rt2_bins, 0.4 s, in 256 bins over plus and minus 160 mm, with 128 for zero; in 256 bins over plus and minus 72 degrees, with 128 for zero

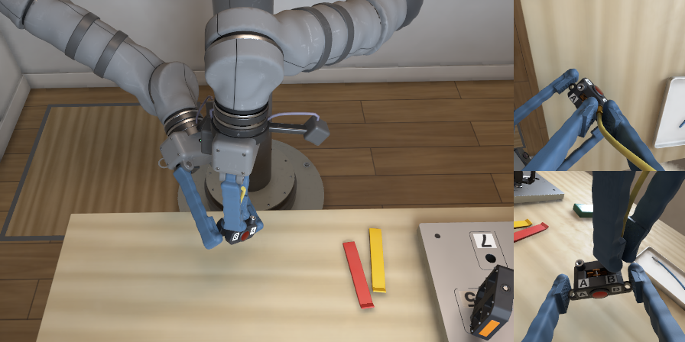R 678 43 78, 80 47 -37, 60 -61 51, 72. L 685 50 126, 19 -7 -98, 97 -11 20, 6. Camera 1055 113 698, -62 -5 -78, -6 100 -2

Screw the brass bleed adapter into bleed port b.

0 128 128 128 128 128 128 127 128 127 128 144 129 47 255
